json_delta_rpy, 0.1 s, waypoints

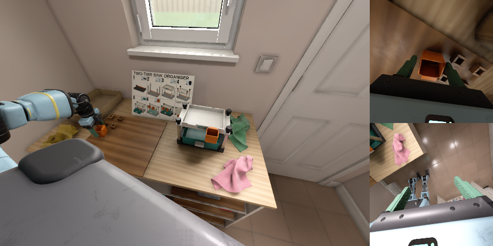R 350 -288 458, 1 1 -100, 0 -100 -1, 110. L 358 709 49, 1 0 -100, 87 50 1, 71. Base. Head 27 44. Camera 152 38 582, 64 33 -70, 46 -89 0

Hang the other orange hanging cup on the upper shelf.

{"right": {"position": {"x": -0.1, "y": -0.1, "z": 0.2}, "rotation": {"roll": -0.3, "pitch": 0.3, "yaw": 0.0}}, "left": {"position": {"x": 0.0, "y": 0.0, "z": 0.3}, "rotation": {"roll": 0.0, "pitch": 0.0, "yaw": -0.5}, "grip": 0.28}, "base": {"forward": 0.0, "left": -0.1, "turn_left": 0.0}, "head": {"pan": 0.6, "tilt": 0.0}}
